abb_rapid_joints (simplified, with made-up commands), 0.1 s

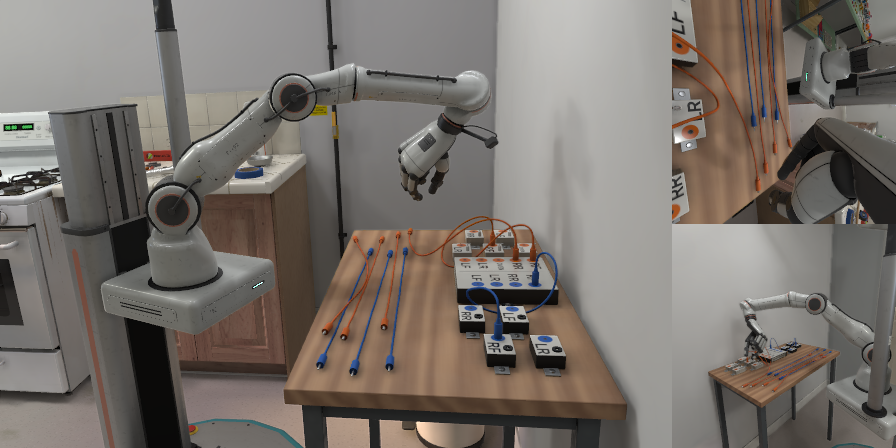R joints -38 46 52 -28 138 105, 473 477 1001, -24 58 -78, -66 -68 -31, 7, tips 21 46 176, 22 87 178, 9 62 106, -14 57 94, -31 55 85. Torso joints 468. Base. Camera 1008 -889 1347, -49 83 -28, 87 50 -6
MoveAbsJ [-38.0,45.7,52.4,-27.6,138.5,104.7], v10, fine, tool0;
g_MoveTo 6.9;
Set_thumb [21.3,46.0,176.2];
Set_index [22.2,86.5,177.8];
Set_middle [9.2,61.8,105.7];
Set_ring [-13.9,56.9,94.0];
Set_little [-30.6,55.1,84.8];
Set_torso [468.0];
Set_base [0.0,0.0,0.0];

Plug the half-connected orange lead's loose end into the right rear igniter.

MoveAbsJ [-37.7,46.0,56.6,-17.4,135.2,111.7], v500, fine, tool0;
Set_thumb [21.0,45.6,176.3];
Set_index [21.6,87.2,178.4];
Set_middle [9.0,61.6,105.0];
Set_ring [-13.9,57.5,93.2];
Set_little [-30.3,55.1,84.8];
Set_base [-0.2,0.2,0.0];
